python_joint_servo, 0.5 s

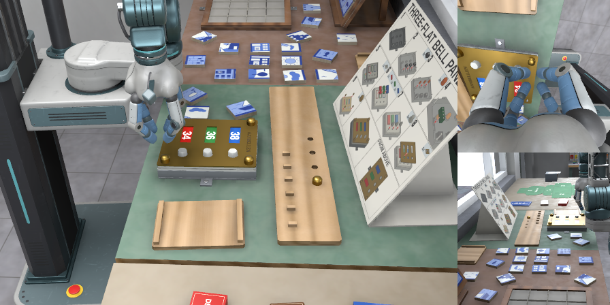R joints 8 77 -3 124 0 58 137, 245 -310 95, 0 0 -100, -73 68 0, 25, tips 0 -22 157, 21 0 157, 0 23 158, -22 0 157. Torso joints 500. Base. Camera 382 -1247 725, 0 81 -59, 100 -2 -3
arm.servo_j([0.147, 1.349, -0.049, 2.171, 0.002, 1.017, 2.397])
arm.gripper.move(0.025)
arm.move_thumb(0.000, -0.022, 0.157)
arm.move_index(0.021, 0.000, 0.157)
arm.move_middle(0.000, 0.023, 0.158)
arm.move_ring(-0.022, 0.000, 0.157)
torso.move(0.500)
base.move(0.000, 0.000, 0.000)

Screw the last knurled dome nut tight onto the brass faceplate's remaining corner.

arm.servo_j([0.150, 1.229, 0.003, 2.114, 0.002, 1.023, 1.974])
arm.gripper.move(0.026)
arm.move_index(0.022, 0.000, 0.157)
